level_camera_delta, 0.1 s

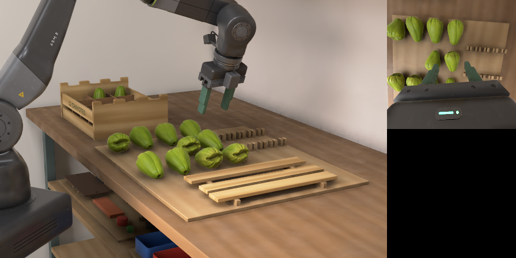R 54 379 1568, -21 94 27, 79 0 61, 64. Camera 505, 0 27 96, 100 -1 0

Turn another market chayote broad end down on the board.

R517519481502498502500
